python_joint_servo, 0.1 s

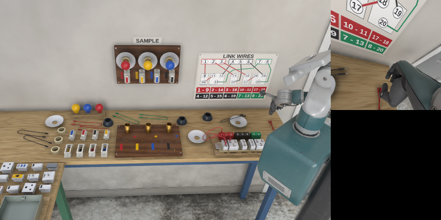R joints 100 97 -126 117 -149 66 -76, 399 -499 924, 10 -2 -99, 48 -87 7, 5, tips 18 32 106, 18 61 108, 6 44 74, -10 40 66, -22 39 59. Torso joints 753. Base. Camera -174 768 1916, 59 -51 -63, -63 -77 3
arm.servo_j([1.742, 1.692, -2.194, 2.043, -2.595, 1.155, -1.321])
arm.gripper.move(0.005)
arm.move_thumb(0.018, 0.032, 0.106)
arm.move_index(0.018, 0.061, 0.108)
arm.move_middle(0.006, 0.044, 0.074)
arm.move_ring(-0.010, 0.040, 0.066)
arm.move_little(-0.022, 0.039, 0.059)
torso.move(0.753)
base.move(0.000, 0.000, 0.000)

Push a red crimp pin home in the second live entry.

arm.servo_j([1.669, 1.723, -2.188, 1.961, -2.639, 0.925, -1.432])
arm.gripper.move(0.006)
arm.move_thumb(0.017, 0.032, 0.107)
arm.move_little(-0.021, 0.040, 0.058)
base.move(0.000, 0.000, 0.001)
